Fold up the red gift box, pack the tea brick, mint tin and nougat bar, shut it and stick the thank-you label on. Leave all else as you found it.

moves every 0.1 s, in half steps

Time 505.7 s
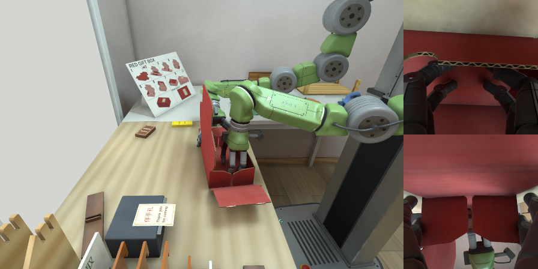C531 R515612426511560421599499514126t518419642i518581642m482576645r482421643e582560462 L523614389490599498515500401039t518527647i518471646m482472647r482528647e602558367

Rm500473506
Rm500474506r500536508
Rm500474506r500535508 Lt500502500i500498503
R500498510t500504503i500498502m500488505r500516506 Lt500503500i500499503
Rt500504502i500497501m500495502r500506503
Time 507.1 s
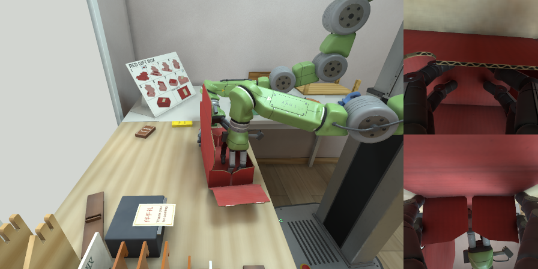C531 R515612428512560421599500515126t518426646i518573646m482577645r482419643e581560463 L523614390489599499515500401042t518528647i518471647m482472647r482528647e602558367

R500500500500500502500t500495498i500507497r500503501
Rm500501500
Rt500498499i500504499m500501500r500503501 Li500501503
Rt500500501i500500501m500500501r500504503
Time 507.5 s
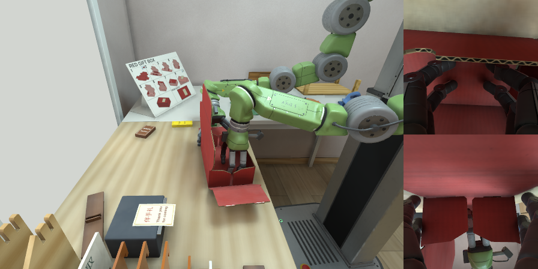C531 R515612428512560421599500515126t518422644i518579644m482579644r482419642e582560463 L523614390489599499515500401041t518528647i518471647m482472647r482528647e603558367

Rt500500501i500499501m500498501r500505503 Li500501502
Rr500506503
Rm500497501r500507503
R499498496r500508504 Li500502502
Rm500496502r500508504
Rr500509504
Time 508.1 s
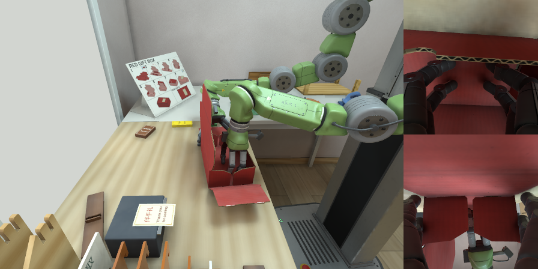C531 R515612428511560421599500514126t518422645i518578645m482579644r482419643e582560463 L523614390490599498515500401041t518528647i518471646m482472647r482528647e602558367

hold
Rm500495502r500510504 L500500498500500500500
R500500498r500510504
hold
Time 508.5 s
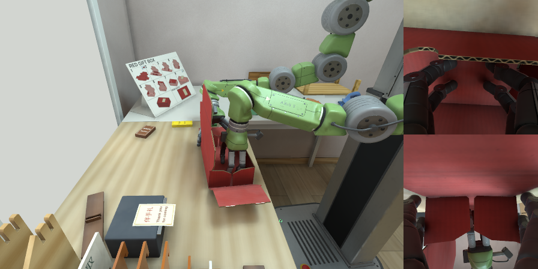C531 R514612428511560421599500514126t518422645i518578645m482580644r482422645e582560462 L523614390490600499515501401039t518528647i518473648m482472647r482528647e602557367

Rm500494502r500508503
Li500500499
R502500498m500493502r500508503 Li500499500
Rm500493503 Li500499500
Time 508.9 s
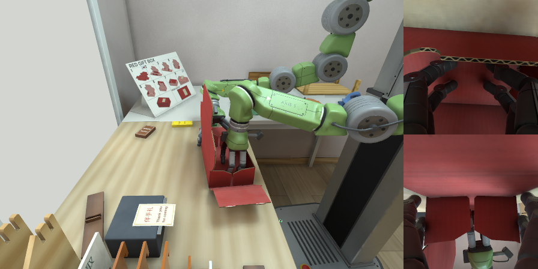C531 R515612428511560421599501514126t518422645i518578645m482579644r482423645e582560462 L523614390490599499515500401039t518528647i518473647m482472647r482528647e603558367

Li500499500
Rm500492503 L502506498
Rm500491504 L502510498
R503500496r500507503 L503514496i500498500
R503500494502502500500 L503520496
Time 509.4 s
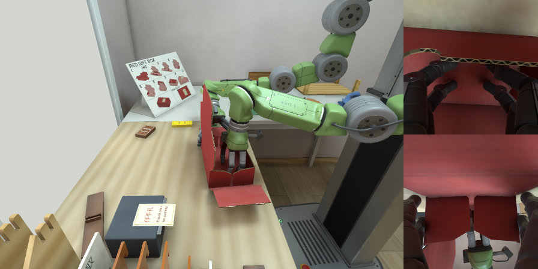C531 R515612427511560421599501514126t518422645i518578645m482579644r482422644e582560462 L523614390489599498515500401039t518528646i518473646m482472647r482528647e602558367

R503498492m500491504 L502522498i500498501
R504498489502502498500 L502522498i500498501
R502498488502502498500r500510504 Li500497502
R502498488502502500500 L505522497
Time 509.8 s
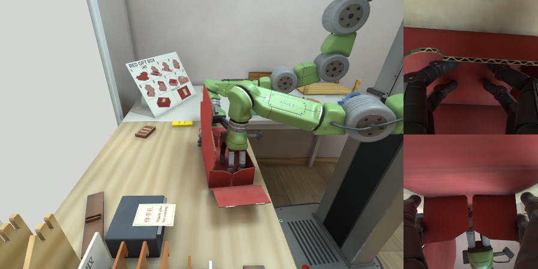C531 R515612427510561422599499513126t518422645i518578645m482578645r482420644e583560462 L523614390490599498515499401039t519529646i518474645m482472647r482528647e602557367

R502500488 Li500496503
Rr500512505 Li500495503
hold
Rm500491503r500513505 Li500494503
Rr500514505 Lt499498501i500493503
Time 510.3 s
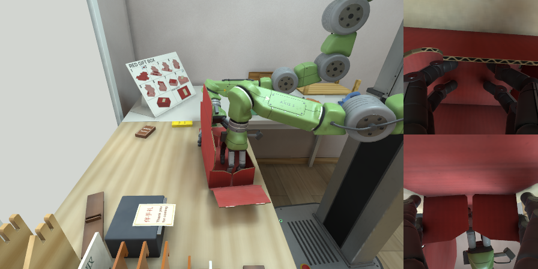C531 R515612426510561422599500512126t518422645i518578645m482578644r482420644e584560462 L523614390490599498515500401039t519529646i518474646m482472647r482528647e602557367

R502500490502500500500
Rm500490504r500514506 Li500492503
Rr500515506
Lt500496500i500499502m500503500r500497500
Rr500516506 L505514497t500494500i500503501m500505500r500495500
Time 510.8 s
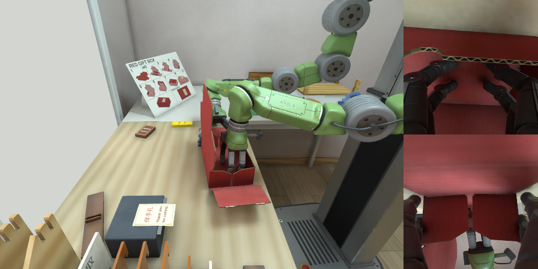C531 R515612426509562422599500512126t518422645i518578645m482578644r482420644e584561461 L523614390490600498515500401038t519528647i518474646m482473647r482526647e602557367

L505502497i500504501m500505500r500495500
R502500490r500516506 L503480492t500494500i500504500m500505500r500496500
R504498487m500488505r500516506 L504456489t500493498i500509498m500510498r500491498
R508498479 L505436481500502502500t500483493i500524490m500525490r500475490
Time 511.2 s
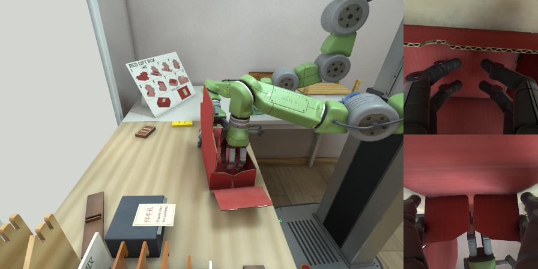C531 R515612424510562422599500512126t518422645i518578645m482580644r482422645e584561461 L523608388490599498515500401022t519519646i518482645m482482646r482518646e603556366

R507500473 L507432471500504502500t499500500i500500501m500499500r500500501
R506500466m500486506 L504432464500502502500t500505503i500493503r500507503
R506500465m500485506 L500434467497500504500t500509504
R505500468 L490436486496496513500t500503501r500506501
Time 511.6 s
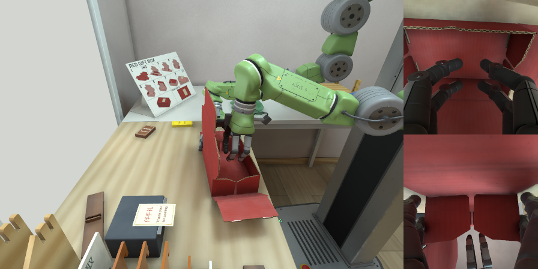C531 R516612417510562422599500512126t518422645i518578645m482580644r482423645e586562458 L523594382486599497514499401024t518520647i518480647m482480646r482519647e604551364

R504500476m500484506 L482438509494492523500
L472440532492486533500
R503500496m500483506 L466442547492482537500
Rm500483506 L460450544492484535500
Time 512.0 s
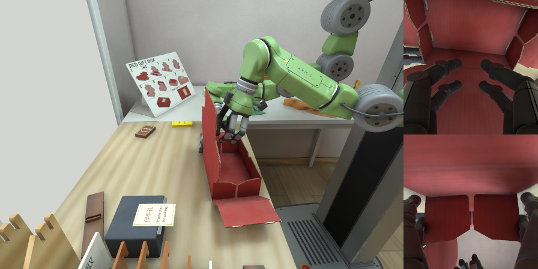C531 R516612415510562422599500512126t518422645i518578645m482580644r482422645e587562458 L515581389464593489525498403025t518521647i518479647m482479646r482521647e605550368

Rm500482506 L456462531495488528500
L453480512497494516500
L451492500499498508500
R502500498m500483506 L454500494
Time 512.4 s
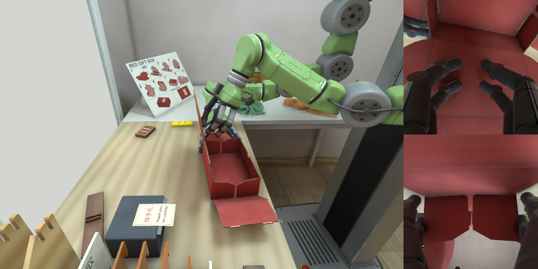C531 R516612415510562422599499512126t518422645i518578645m482578644r482421644e587562458 L505577391455588485529499404026t518521647i518479647m482479646r482521647e600550371

Rm500483506 L461504493
L474502496
Rr500519507 L490500498
Rr500520507 L510500500m500499501
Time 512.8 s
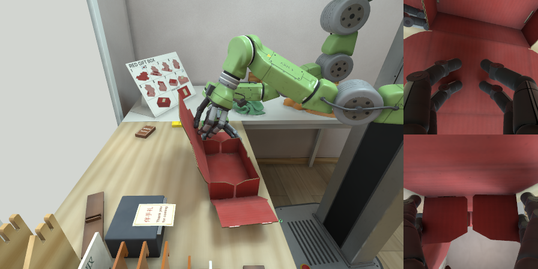C531 R516612415510562422599499512126t518422645i518578645m482578644r482419643e586562457 L500578391455588485529499404026t518521647i518479647m482480646r482521647e595549372

Rr500521507 L530498501
Rm500483506r500522508 L556498504
Rm500483506 L574498505m500498501
Rr500521507 L577502491501502494500
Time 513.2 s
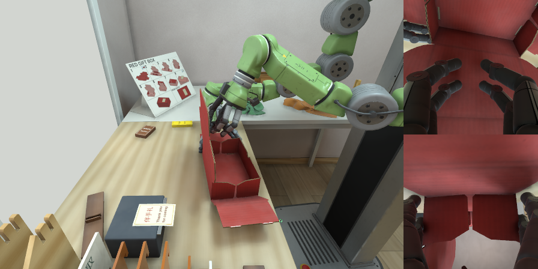C531 R516612415510562422599499512126t518422645i518578645m482578644r482421644e587562458 L512577391455588486529499404026t518521647i518479647m482479647r482521647e604551370

Rr500521507 L568506471502504486500
Rr500521507 L551514438504508478500m500500499
Rm500482506r500521507 L536520411505512470500
L526524397506514465500
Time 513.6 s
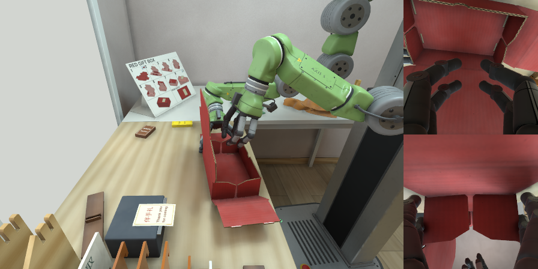C531 R516612415510562422599500512126t518422645i518578645m482578644r482422644e587562458 L522581377469595491522498402026t518521647i518479647m482479646r482521647e610551364

Rr500522507 L523524392508516465500
Rm500481506 L519520388517514470500
L517514387524512478500
L514506385535508486500
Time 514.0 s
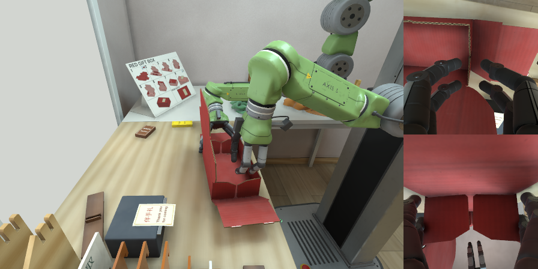C531 R516612415510562422599500512126t518422645i518578645m482578644r482422644e587562458 L526585356487599505513507401026t518521647i518479647m482479646r482521647e607546356

Rr500522507 L512502382544504491500
L510500384547504496500
Rm500480507 L509504390549502496500
L509512402551502499500
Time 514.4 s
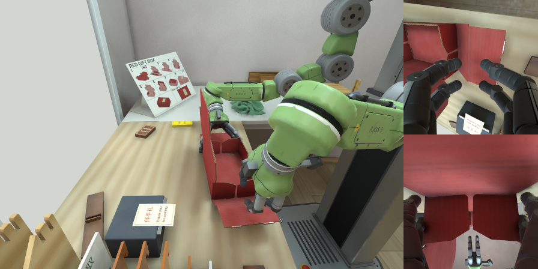C531 R516612415510562422599500512126t518422645i518578645m482579644r482422644e587562458 L528586330493589544511545411026t518521647i518479647m482479646r482521647e601541341

L507522414552500503500
Rr500523507 L506532430552500505500
Rm500479507 L503538446550500506500
L501544470543498507500
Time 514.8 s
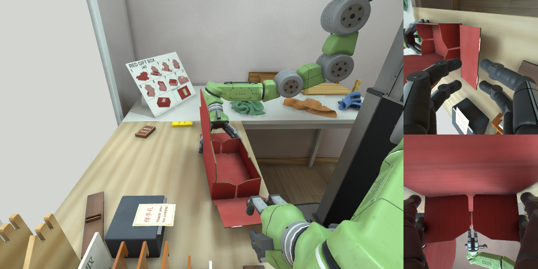C531 R516612415510562422599500512126t518422645i518578645m482579644r482422644e587562458 L529592317491566575508576435026t518521647i518479647m482479646r482521647e593538322

L500546490537498506500
Rm500478507 L501538504526498504500
L500524512516498503500
L502512511
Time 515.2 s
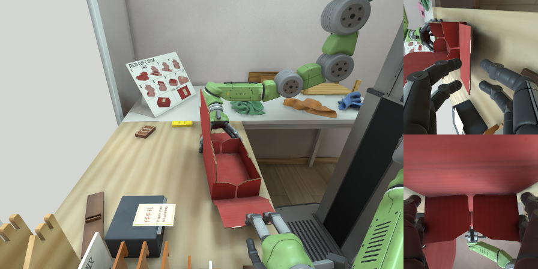C531 R516612415510562422599500512126t518422645i518578645m482579644r482422644e587562458 L528599317489551585506586450026t518521647i518479647m482479646r482521647e589541314

Rm500477507 Le505542507
L502500502
hold
Rm500477507
Lt500497500i500503500m500502500r500497500
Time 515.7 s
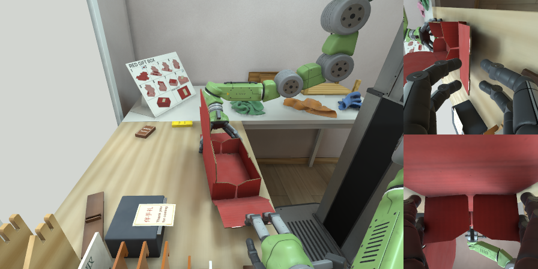C531 R516612415510562422599500512126t518422645i518578645m482578644r482422644e587562457 L528600317488551585506586450025t518521647i518479647m482479646r482521647e589542314

L503504505504500501500t500497499i500504499m500503500r500496499
Rm500476507 L505510507508500501500t500491497i500513496m500512497r500488496
L504514515510500502500t500499500i500501500m500500501r500499500
Rr500523507 L503514521510500502500t500496499i500507498m500506498r500494498
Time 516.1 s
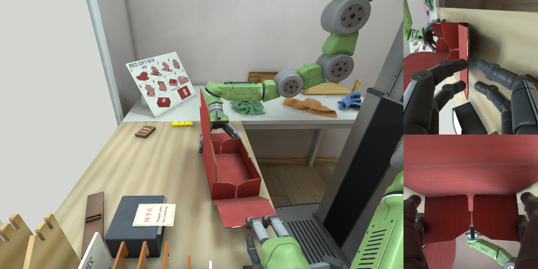C531 R516612415510562422599500512126t518422645i518578645m482578644r482422644e587562458 L529602320488545588505589455013t518515645i518486645m482484646r482514645e588543313

L501512529508500501500t500504502i500495502m500497502r500504502
Rm500476507 L499510532506500501500t500503501m500498501
L497506528504500501500
L501502520
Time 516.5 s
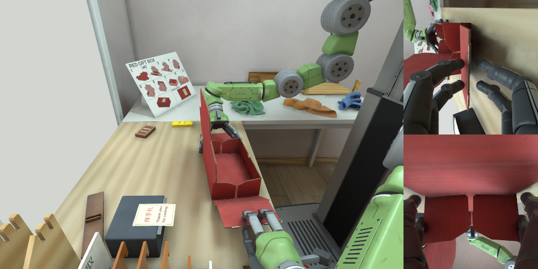C531 R516612415510562422599500512126t518422645i518578645m482578644r482422644e587562458 L528604325488542590505591459019t518518647i518483647m482483647r482517646e588546315

Rm500475507 Le513552517
Li500499500r500501500
Rr500524507
hold
Lt500497500i500503500m500503500r500498500
L502498502t500495500i500505500m500505500r500496500
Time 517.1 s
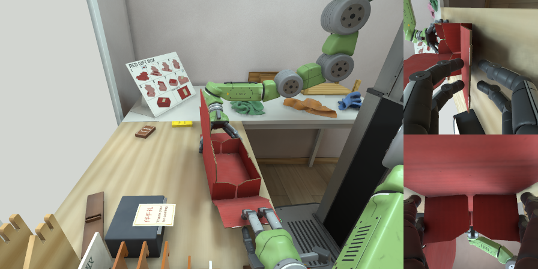C531 R516612415510562422599500512126t518422645i518578645m482578644r482422644e587562458 L528604326488542590505591459017t518517647i518483647m482484647r482517646e588546316

Lt500495500i500505500m500505500r500496500
Lt500495500i500505500m500505500r500495500
Lt500495500i500505500m500505500r500495500
Rm500474507 Lt500495500i500505500m500505500r500495500
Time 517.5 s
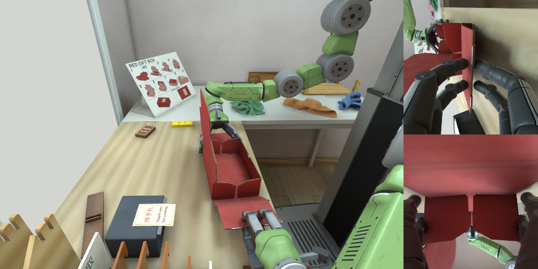C531 R516612415510562422599500512126t518422645i518578645m482578644r482422644e587562458 L528604326488542590505591459006t518511647i518489647m482489647r482512646e588546316

Rm500474508r500524508 Lt500495500i500505500m500505500r500495500
Lt500495500i500506500m500505500r500495500
Lt500500499i500501500m500501500r500495500
Rr500525508 Lt500496498i500505497m500505497r500496498
Lt500492496i500512494m500512494r500490495
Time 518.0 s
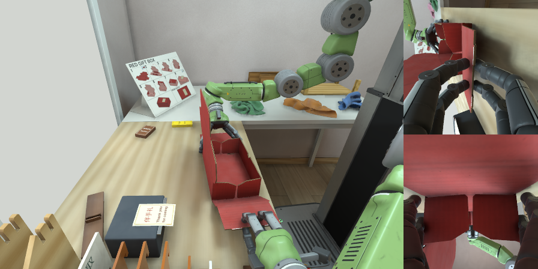C531 R516612415510562422599500512126t518422645i518578645m482578644r482422644e587562458 L528604326488542590505591459001t518508647i518491647m482491647r482508647e588546316

Lt500488494i500517491m500517491r500485491
Rr500526507 Lt500488494i500517492m500517492r500484492
hold
L502498502r500485493
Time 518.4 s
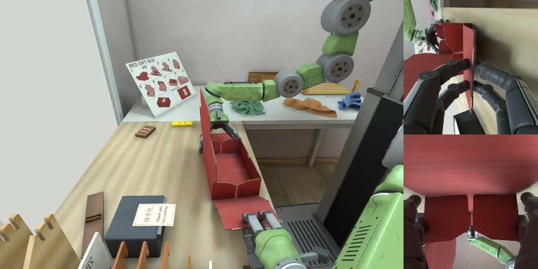C531 R516612415510562422599500512126t518422645i518578645m482578644r482422645e587562458 L528604326488542590505591459000t518507646i518493646m482493646r482507646e588546316

Rm500473508 L501490508492500499500
L500478514482500497500
L498464524468500497500
L499454532456500495500
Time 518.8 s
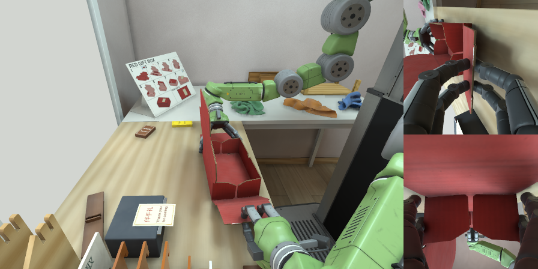C531 R516612415510562422599500512126t518422645i518578645m482578644r482422644e587562458 L528600328489553584506585447000t518507646i518493646m482493646r482507646e592545323

L497452540448500493500
L496454544444500492500
L496460548444500492500
Rm500472507 L495468552444500492500
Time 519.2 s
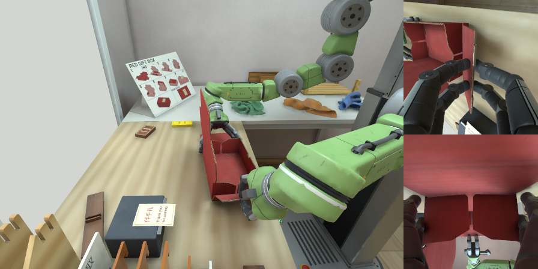C531 R516612415510562422599500512126t518422645i518578645m482578644r482422644e587562458 L527592335491579560510561421000t518507646i518493646m482493646r482507646e600542338

L494478556444500492500
L494486558444500492500
Rm500473508r500527508 L494494558445502491500
L494502556445500491500
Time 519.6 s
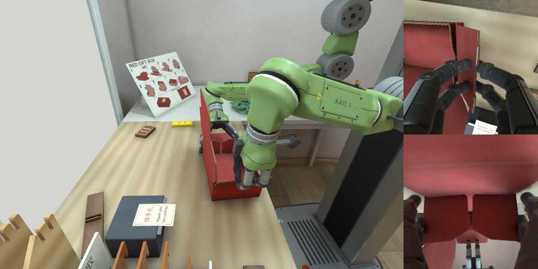C531 R517612415510562422599500512126t518422645i518578645m482577644r482422644e587562457 L526587346496598518512519402000t518508647i518493646m482493646r482509647e602540350

L495510550449500491500i500514493m500515493r500483491
L497516542457500493500i500516493m500516493
L497522528472500495500
Rr500528508 L499524516487500496500
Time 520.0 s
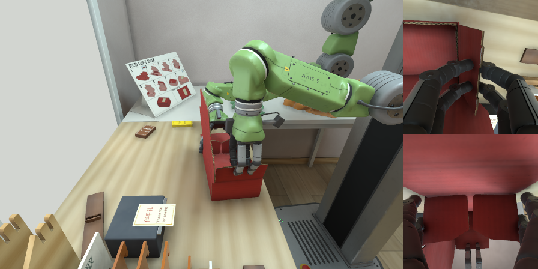C531 R517612415510562422599499512126t518422645i518578645m482577645r482422644e586562457 L524586354500599488513488402000t518510647i518496644m482496644r482510647e600540358

hold
hold
Rr500528508
Rr500529508
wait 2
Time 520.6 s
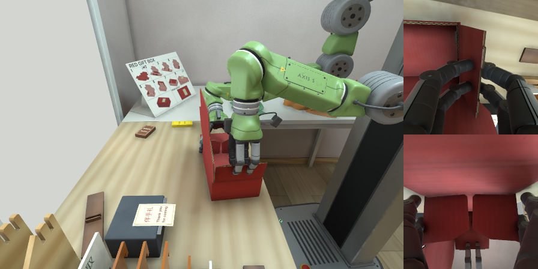C531 R517612415510562422599499512126t518422645i518578645m482577645r482422644e586562458 L524586354500599486513486402000t518510647i518496644m482496644r482510647e599540359

L500500498500500500500
hold
hold
Rr500530508
Rm500473507 L502504500
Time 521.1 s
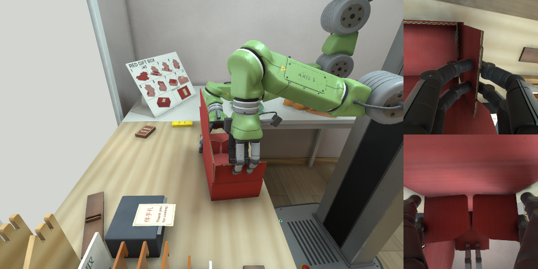C531 R516612415510562422599499512126t518422645i518578645m482578645r482422644e587562458 L524585354500599486513486402000t518510647i518496645m482496645r482510647e599540359

L502498500500500500500r500483492
hold
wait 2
Rr500530509 L502500498t500489495i500511494m500512494r500486494
Lt500496498i500504498m500505498r500495498
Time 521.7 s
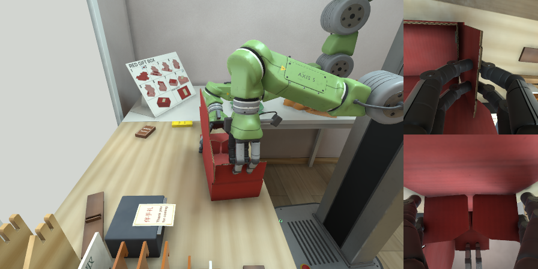C531 R516612415510562422599499512126t518422645i518578645m482578645r482422644e587562458 L524585354500599486513486402000t518510647i518496645m482496645r482510647e600540359

Rr500531509 Lt500501500i500499500m500499500r500501500
Lt500501500i500499500r500501500
Lt500501500i500498500m500498500r500501500
Lt500502499i500497500m500497500r500501499
Lt500504499i500493500m500493500r500504499
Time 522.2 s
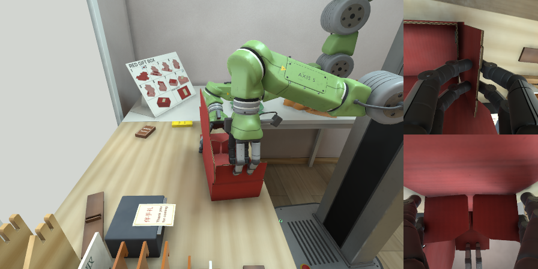C531 R516612415509562422599500512126t518422645i518578645m482578644r482422645e587562458 L524585354500599486513486402003t518513647i518494645m482494645r482512647e600540359

Lt500509499i500487501m500487501r500511499
Rm500472508 Li500488501m500488501r500512499
Rr500531508 Li500491501
Lm500496501r500502500
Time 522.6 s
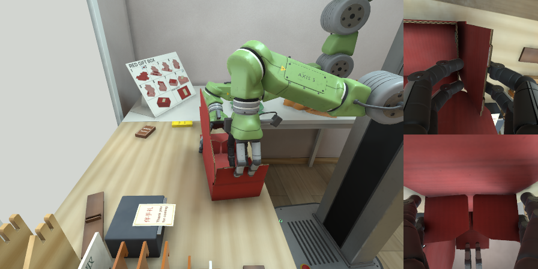C531 R516612415509562422599500512126t518422645i518578645m482578644r482422645e587562458 L524585354500599486513486402025t518522647i518481646m482481646r482524646e600540359

Li500498501r500498501
Rr500531508 L502500500r500497501
L504508499502500498500t500499500m500499500
L505516493506500499500
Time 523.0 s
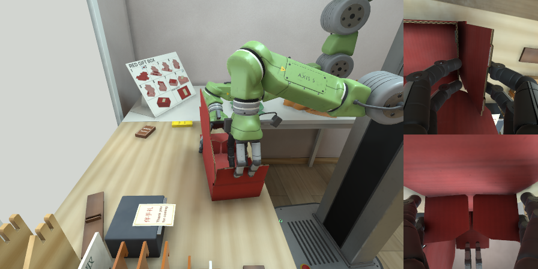C531 R516612415510562422599500512126t518422645i518578645m482578644r482422645e587562458 L524586354500599486513486402027t518522647i518479647m482479647r482522647e600540358

Rm500471508 L505514483516500501500
L507504471526500502500
L507498461532500503500
Rr500531507 L507500457536500504500
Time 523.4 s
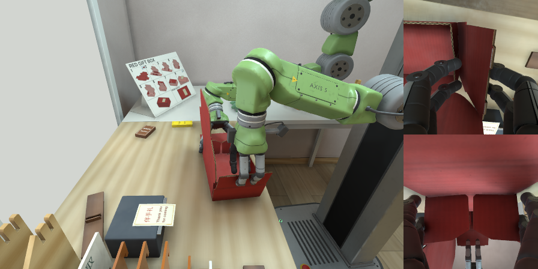C531 R516612415510562422599500512126t518422645i518578645m482578644r482423645e587562458 L525588349499600503513504401027t518521647i518479647m482479647r482521647e601541354

L507506459536500504500
Rm500470508 L507510459535500506500
L507506459534500506500
L507500461530500505500
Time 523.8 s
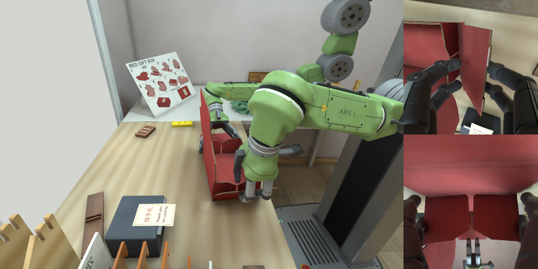C531 R516612415510562422599500512126t518422645i518578645m482578644r482423645e587562458 L526590340496595530512530405026t518521647i518479647m482479647r482521647e602541346

L506484466524500504500
Rm500469508 L505470470518500501500
L506466466516500501500
Rr500530507 L507470459520500503500
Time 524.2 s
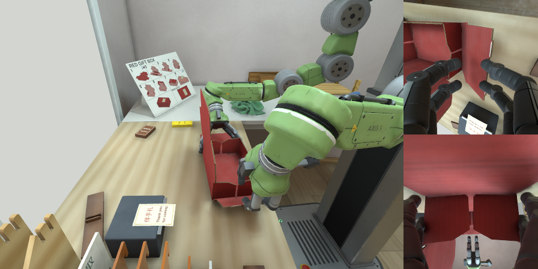C531 R516612415510562422599500512126t518422645i518578645m482578644r482423645e587562458 L527585333494589545511545411026t518521647i518479647m482479647r482521647e600537340

Rr500530508 L510492443532500503500
L510516431542500505500
Rm500468508r500529508 L509542435544500505500
L509560449542500505500
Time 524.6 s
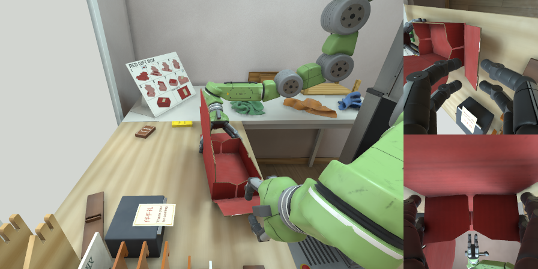C531 R516612415510562422599500512126t518422645i518578645m482578644r482423644e587562458 L529587321491573568509568428026t518521647i518479647m482479647r482521647e595535326

L507558469532500505500
L504546487522498504500
L502526498510498502500
Rm500468508
